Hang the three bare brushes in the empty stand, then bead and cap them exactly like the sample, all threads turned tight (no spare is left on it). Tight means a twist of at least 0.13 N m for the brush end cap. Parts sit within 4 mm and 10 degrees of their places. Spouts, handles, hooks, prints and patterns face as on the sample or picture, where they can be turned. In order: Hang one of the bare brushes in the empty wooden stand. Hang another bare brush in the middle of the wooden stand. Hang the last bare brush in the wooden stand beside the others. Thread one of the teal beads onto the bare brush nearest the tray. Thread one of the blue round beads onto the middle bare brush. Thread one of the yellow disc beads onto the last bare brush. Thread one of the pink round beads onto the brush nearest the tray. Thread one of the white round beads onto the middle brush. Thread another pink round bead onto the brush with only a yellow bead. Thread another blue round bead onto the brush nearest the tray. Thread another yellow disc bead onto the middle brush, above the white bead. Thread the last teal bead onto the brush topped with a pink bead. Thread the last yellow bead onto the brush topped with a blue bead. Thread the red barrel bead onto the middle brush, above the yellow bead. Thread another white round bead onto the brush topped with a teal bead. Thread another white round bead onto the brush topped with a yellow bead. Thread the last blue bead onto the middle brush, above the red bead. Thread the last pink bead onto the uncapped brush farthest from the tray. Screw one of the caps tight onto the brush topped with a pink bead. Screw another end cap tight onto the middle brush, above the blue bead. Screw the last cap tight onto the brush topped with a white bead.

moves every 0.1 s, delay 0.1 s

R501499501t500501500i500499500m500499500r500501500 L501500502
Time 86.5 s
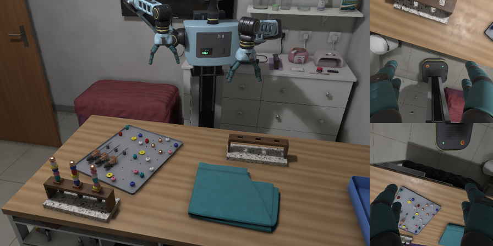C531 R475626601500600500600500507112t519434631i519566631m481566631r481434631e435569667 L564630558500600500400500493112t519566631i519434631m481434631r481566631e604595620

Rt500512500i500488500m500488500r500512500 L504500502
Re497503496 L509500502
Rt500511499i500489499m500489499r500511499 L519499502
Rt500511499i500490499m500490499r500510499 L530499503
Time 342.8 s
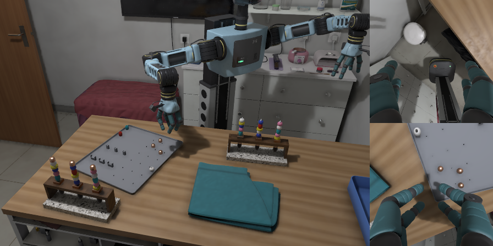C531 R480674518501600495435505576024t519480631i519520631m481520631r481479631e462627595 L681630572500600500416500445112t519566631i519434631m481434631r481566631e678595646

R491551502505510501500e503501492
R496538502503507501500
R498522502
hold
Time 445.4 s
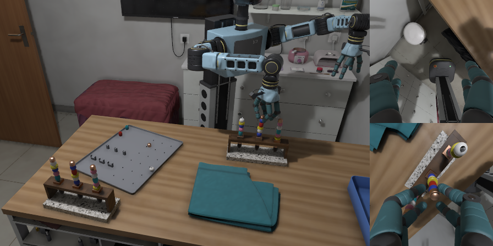C531 R580654514500600500453500588022t518482631i519520631m481517631r481483631e513606551 L682630572500600500416500445112t519566631i519434631m481434631r481566631e678595646

Ri500498500
R499499501500499500500i500496500
R499499501500498500500i500496500
R499499502500497500500
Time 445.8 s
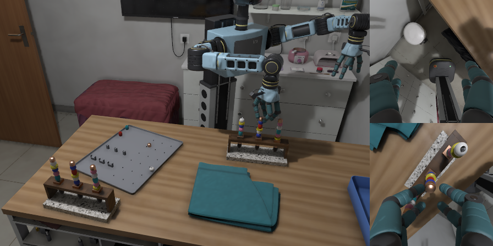C531 R580654514500600500452500588023t518481631i519521631m481519631r481481631e513606551 L682630572500600500416500445112t519566631i519434631m481434631r481566631e678595646

R499500503500489500500
R498500505500478500500
R496500506500463500500
R494499507500451500500
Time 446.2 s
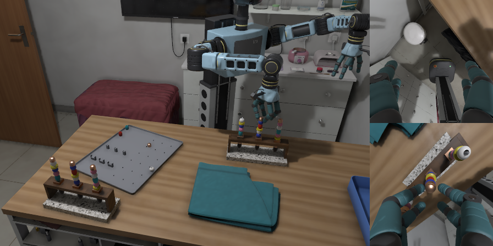C531 R580654514500600500436500577021t518481631i519519631m481519631r481481631e512607551 L682630572500600500416500445112t519566631i519434631m481434631r481566631e678595646

R493499506500449500500
R494499505500454500500
R495499503500467500500
hold
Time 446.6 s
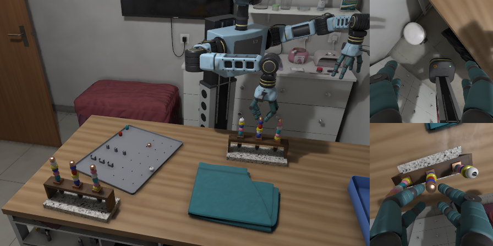C531 R578654516500600500407500537021t518481631i519519631m481519631r481481631e510608551 L682630572500600500416500445112t519566631i519434631m481434631r481566631e678595646

R499500502
hold
hold
hold
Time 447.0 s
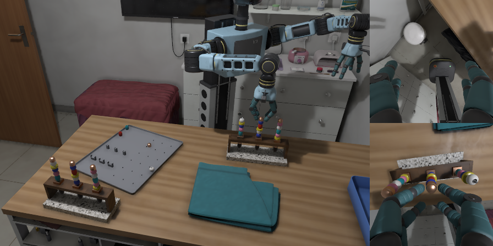C531 R577654516500600500405500530021t518481631i519519631m481519631r481481631e510608551 L682630572500600500416500445112t519566631i519434631m481434631r481566631e678595646

Rt500504500i500495500m500495500r500505500
R500499501
Rt500504500i500495500m500495500
R500499501500501500500t500504500i500498500m500495500r500505500
Rt500502500i500496499m500497499r500503499
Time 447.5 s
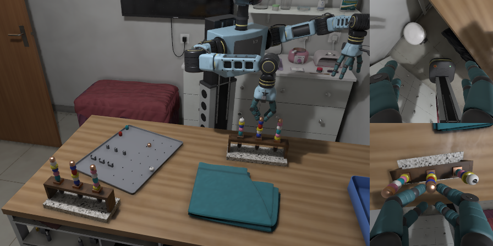C531 R577654516500600500405500530015t518485631i519515631m481514631r481486631e510608551 L682630572500600500416500445112t519566631i519434631m481434631r481566631e678595646

Rt500506497i500488495m500490496r500510496
R500499501500502500500t500511495i500480491m500484492r500516492
R501499501500504500500t500513494i500478489m500483491r500516491
R501499501500510500500m500487493r500513493
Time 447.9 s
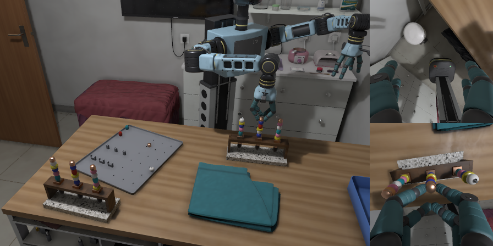C531 R577654516500600500405500532011t518486630i519514631m481506628r481494628e510608551 L682630572500600500416500445112t519566631i519434631m481434631r481566631e678595646

R502499501499517500500t500513495i500479490r500512494
R503499500499526500500t500507498i500488496m500493498r500506498
R504499499499531500500t500504499i500493497m500491496r500509496e507496499
R504499498500530500500t500497503i500506504m500505503r500496503e508496499
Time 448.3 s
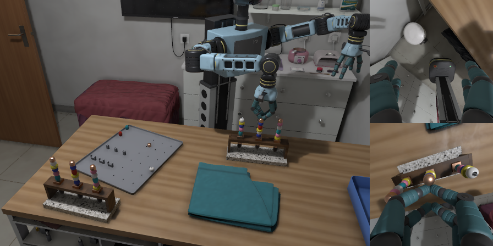C531 R578654516500600500413500549000t518492628i519504627m481506628r481494628e511608551 L682630572500600500416500445112t519566631i519434631m481434631r481566631e678595646

R503499499500521500500t500499501i500500501m500499500r500501500e507496499
R501500500500512500500t500497502i500505503m500504502r500496502
Rt500499501i500504502
hold
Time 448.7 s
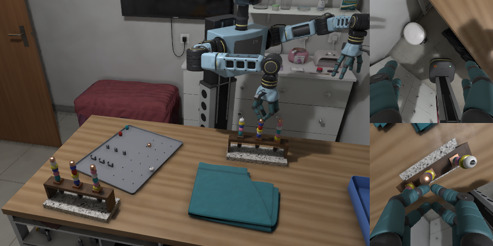C531 R579654515500600500427500568003t518489631i519508630m481509630r481491630e512607551 L682630572500600500416500445112t519566631i519434631m481434631r481566631e678595646

R500499501r500499501
R500499501
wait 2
Rt500492500i500509500m500509500r500492500
hold
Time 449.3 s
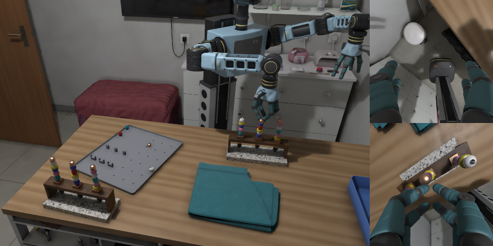C531 R579654515500600500427500568005t518489631i519510631m481510631r481490631e512607551 L682630572500600500416500445112t519566631i519434631m481434631r481566631e678595646

R499499502500499500500r500493500
hold
hold
R500500501500499500500
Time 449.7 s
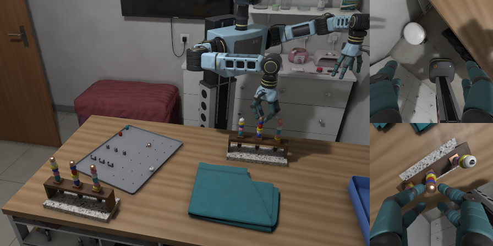C531 R579654515500600500426500568021t518481631i519519631m481518631r481482631e512607551 L682630572500600500416500445112t519566631i519434631m481434631r481566631e678595646

R500500501500498500500
R499500501500495500500
R498499503500486500500
R496499504500474500500
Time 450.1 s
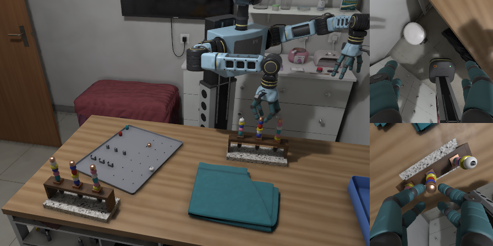C531 R579654515500600500424500565021t518481631i519519631m481519631r481482631e512607551 L682630572500600500416500445112t519566631i519434631m481434631r481566631e678595646

R494499504500459500500
R492499504500450500500
R492499503500450500500
R493500503500457500500
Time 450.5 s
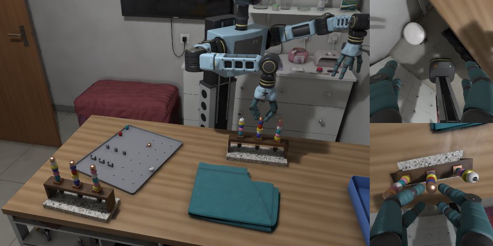C531 R577654516500600500402500522021t518481631i519519631m481519631r481481631e510608552 L682630572500600500416500445112t519566631i519434631m481434631r481566631e678595646

R495500502500471500500
hold
hold
hold
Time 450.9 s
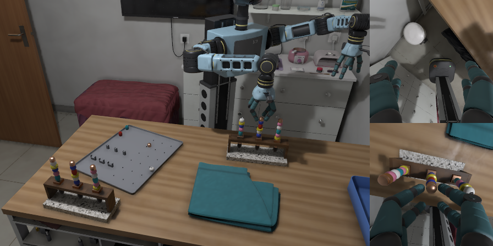C531 R576655516500600500400500497021t518481631i519519631m481519631r481481631e509609552 L682630572500600500416500445112t519566631i519434631m481434631r481566631e678595646

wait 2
Rt500505500i500495500m500496500r500505500
R500499502
Rt500505500i500495500m500496500r500505500
R500499502500501500500t500501500i500499500m500496500r500505500
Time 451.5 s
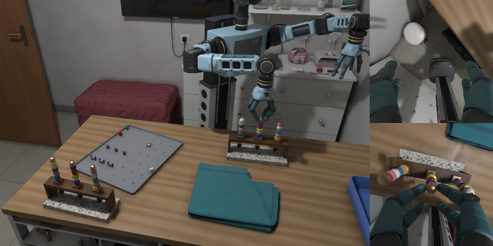C531 R576655516500600500400500497015t518485631i519516631m481516631r481485631e509609552 L682630572500600500416500445112t519566631i519434631m481434631r481566631e678595646

R500499501m500496500
Rt500502499i500498499m500498500r500501500
R500499501500502500500t500507497i500490496m500494497r500507497
R500499501500504500500t500512495i500482493m500487494r500514493
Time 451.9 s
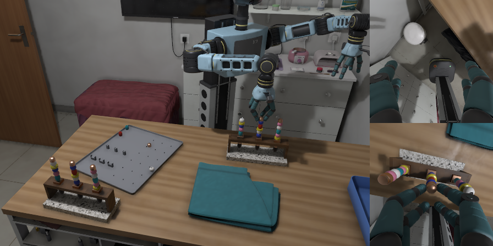C531 R576654516500600500400500498014t518485631i519516632m481512631r481489631e509609552 L682630572500600500416500445112t519566631i519434631m481434631r481566631e678595646

R501499502500510500500t500515493i500477489m500483491r500519490
R503499502500517500500i500478490r500514493
R504499501499525500500t500513495m500488494
R505499500499531500500e507496499
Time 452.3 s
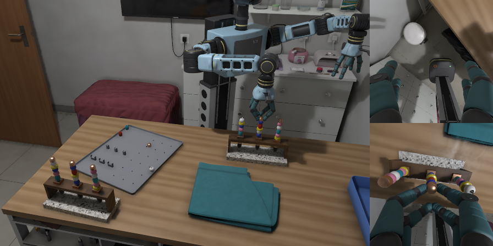C531 R576654516499600500400499509011t518487630i519514631m481507628r481495628e509609552 L682630572500600500416500445112t519566631i519434631m481434631r481566631e678595646

R505499500499531500500e507496499
R504499500500527500500e507496499
R503499500500518499500
hold
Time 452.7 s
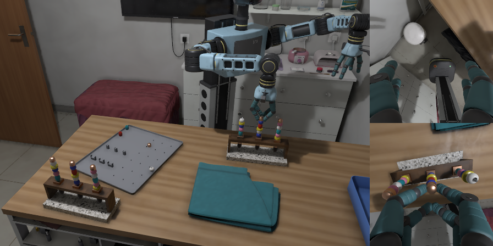C531 R578654516499600500407499537011t518487630i519514631m481507628r481496628e510608551 L682630572500600500416500445112t519566631i519434631m481434631r481566631e678595646

hold
hold
hold
hold
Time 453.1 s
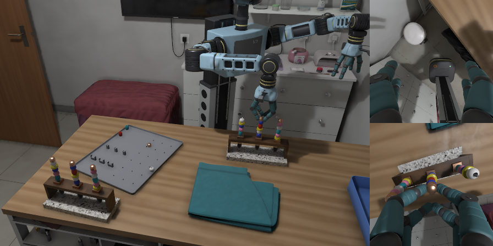C531 R578654515500600500411500545011t518487631i519514631m481507628r481496628e511607551 L682630572500600500416500445112t519566631i519434631m481434631r481566631e678595646

R501499501500509500500t501521489i500468481m500478486r500522485
R502499500500519501500t501528483i500459470m500468476r500531475
R504499499500530501500i500458469m500468475r500532474
R504499498500538500500t500528483
R505499497499543500500i500458468
